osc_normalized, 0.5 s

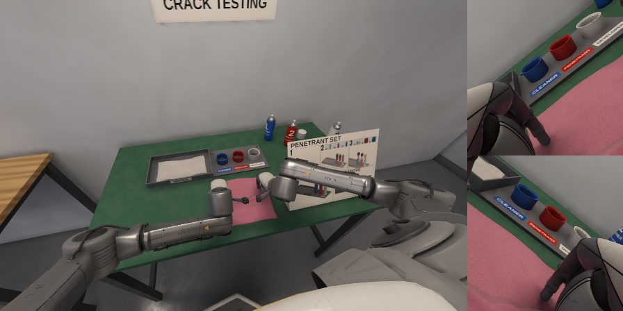R 500 -315 20, 11 -2 -99, 98 -14 11, 18, tips 14 26 135, 17 73 136, 7 47 80, -11 44 71. L 537 -144 21, 13 -3 -99, -97 20 -14, 24, tips 13 -20 135, 16 -72 136, 7 -47 80, -11 -43 71. Base. Head -22 44. Camera 127 -32 684, 67 -27 -70, -37 -93 0

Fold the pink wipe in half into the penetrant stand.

[0.009, -0.001, -0.001, 0.000, 0.000, -0.008, 1.00, 0.003, 0.007, -0.001, 0.000, 0.000, 0.000, 0.000, 0.000, 0.000, 0.000, 0.000, 0.000, 0.004, 0.000, -0.001, 0.000, 0.000, 0.000, 0.88, 0.005, -0.034, -0.006, 0.000, 0.000, 0.000, 0.000, 0.000, 0.000, 0.000, 0.000, 0.000, 0.000, 0.000, 0.000, 0.000, 0.000]
